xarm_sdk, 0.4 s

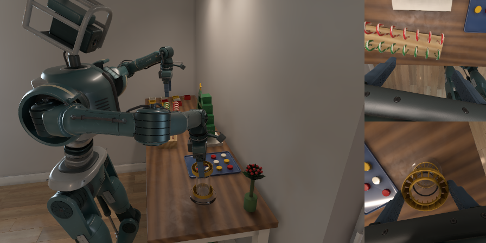R 477 -42 144, 10 0 -100, -7 -100 0, 84. L 298 428 310, 0 0 -100, 0 -100 0, 110. Base. Camera 458 -819 679, -6 91 -40, 100 6 -3
right.set_servo_cartesian([477.2, -42.3, 144.2, -179.9, -5.5, -4.0])
right.set_gripper_position(652)
left.set_servo_cartesian([298.4, 428.5, 309.8, 179.9, 0.2, 0.0])
left.set_gripper_position(850)
base.move(0.0, 0.0, 0.0)

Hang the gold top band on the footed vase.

right.set_servo_cartesian([477.0, -42.4, 129.4, -179.7, -7.1, -5.1])
right.set_gripper_position(624)
left.set_servo_cartesian([298.3, 428.8, 309.6, 179.9, 0.2, 0.0])
